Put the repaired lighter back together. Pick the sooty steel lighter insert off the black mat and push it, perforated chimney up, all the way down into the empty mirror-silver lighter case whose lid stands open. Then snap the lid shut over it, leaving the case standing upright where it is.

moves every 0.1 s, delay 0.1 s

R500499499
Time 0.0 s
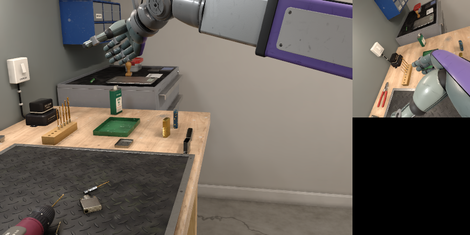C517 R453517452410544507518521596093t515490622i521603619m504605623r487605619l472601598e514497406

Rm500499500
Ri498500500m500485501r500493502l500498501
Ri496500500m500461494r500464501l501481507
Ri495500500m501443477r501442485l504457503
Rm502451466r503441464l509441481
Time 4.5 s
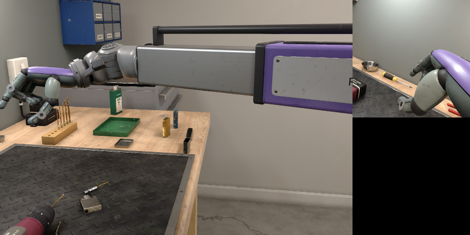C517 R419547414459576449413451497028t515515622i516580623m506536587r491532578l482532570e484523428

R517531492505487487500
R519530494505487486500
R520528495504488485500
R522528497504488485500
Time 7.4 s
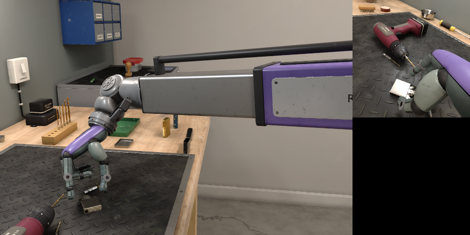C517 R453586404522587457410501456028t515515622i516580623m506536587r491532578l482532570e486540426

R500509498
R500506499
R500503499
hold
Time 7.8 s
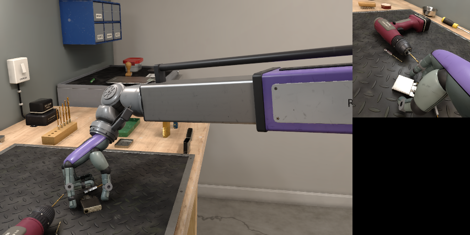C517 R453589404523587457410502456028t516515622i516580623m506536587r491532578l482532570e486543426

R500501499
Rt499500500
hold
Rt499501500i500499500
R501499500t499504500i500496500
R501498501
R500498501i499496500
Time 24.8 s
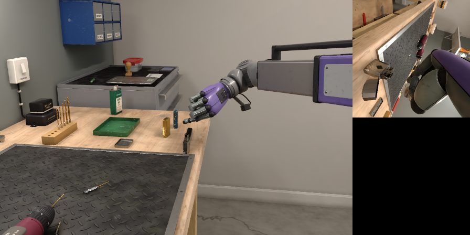C517 R507569479415549519482506402006t519535607i515575623m506536587r491531578l481532571e561536473

Rt496456515i500528495l501501500
hold
hold
Rt500497500l501500500
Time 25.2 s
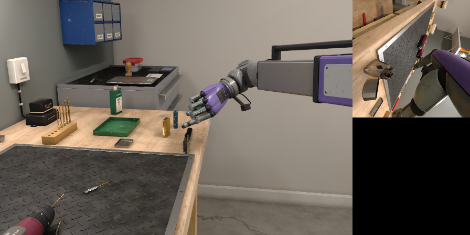C517 R507569479415549519482506402063t515491622i515603619m506537587r491531579l481533571e561536473

Rt500501500i500498501
R499499502499502499500t500506500i500495502
R499498505498504498500t500509500i500492502
R498496510497507497500t500510500i500491503
R497495514496510496500t500510500i500491502
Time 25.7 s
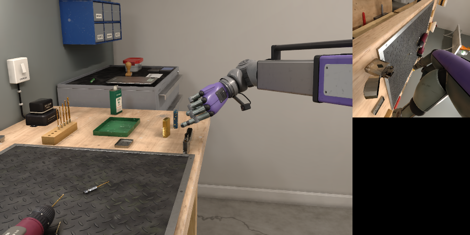C517 R506569480416550520479505402055t515496622i515598620m506537587r491531579l482532571e561536474

R496495517494513496500t500511500i500492502
R496495519492515495500t500510500i500492501
R497495519491515495500t500508500i500491501
R497495517491515495500t500506500i500490501
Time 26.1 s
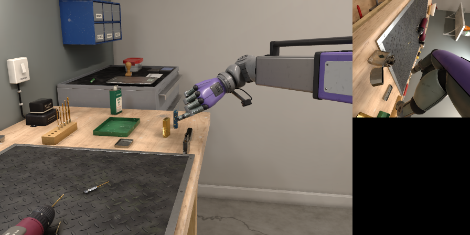C517 R505567488424558530462498408037t515509622i515587623m506536587r491531579l482532571e560533476

R498496516490515496500t500505500i500489500
R498496514489514496500t500505500i500492500
R498496513488513497500t500505500i500494500
R498496512488513497500t500507500
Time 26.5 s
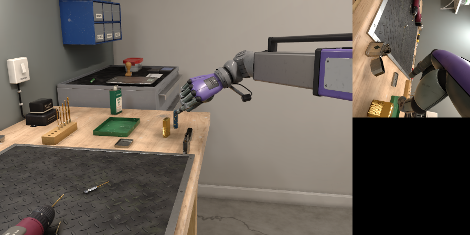C517 R505566496436569535442487419023t515517622i515574623m506536587r491531579l482532571e559531479

R499497511488513497500t500498499i500495499r500500499
R499497510487513497500t501507498i501489498m500499497r500499497l501500498
R499498509487512497500t500503500i499501500m500499500r500500499l501500500
R498498508487511498500m500500501l500500501
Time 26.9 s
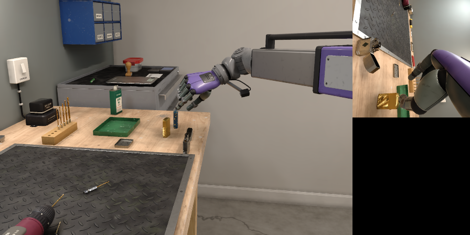C517 R504566502447579531426475438012t515523621i516564622m506536585r492531577l482532569e558529483

R498499506486511498500r500500501
R499499504485510498500i500502500
R499500503485509497500
R499501502485509497500
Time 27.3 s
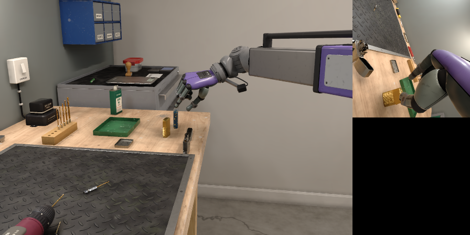C517 R504566505454586522417467455015t515524622i515571623m506536587r492531578l481532571e557529486

R499501501485509498500
R499501500484508498500
R499502499484507497500
R500502498484507496500
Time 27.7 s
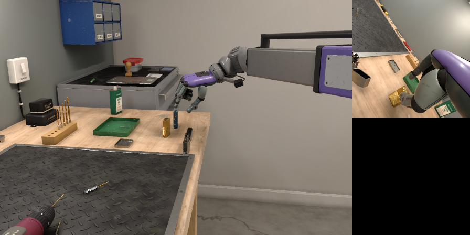C517 R504567505459591506411462475015t515524622i515571623m506536587r492531578l481532571e556530489

R500502496484507496500
R500503495483506497500
R500503495483505497500
R500503495483505496500
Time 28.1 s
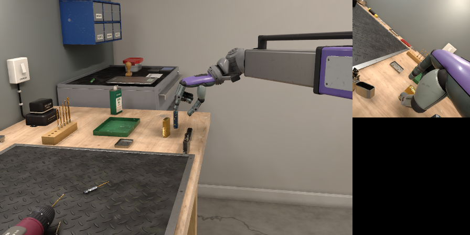C517 R504569503464592484407463495015t515524622i515571623m506536587r492531578l481532571e555532493

R501503493483505495500
R501503493484504495500
R502503492483504495500
R502504492483504494500
